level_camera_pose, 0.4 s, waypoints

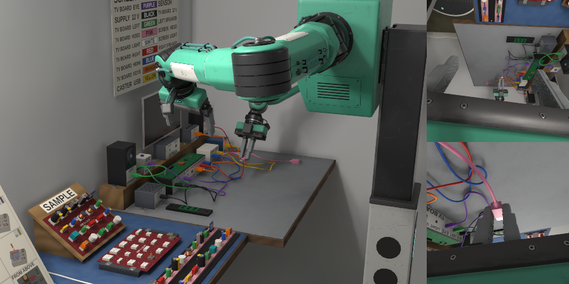R 124 702 2162, -24 86 -46, 88 0 -47, 14. L -55 414 1523, 15 86 49, -89 -10 45, 110. Base. Camera 803, 0 29 96, 100 -1 0
R531676791476586454588500453014 L486603631515586549411490545110 B500500500

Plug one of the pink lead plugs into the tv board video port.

R520675788455585473551500414000 L486604631
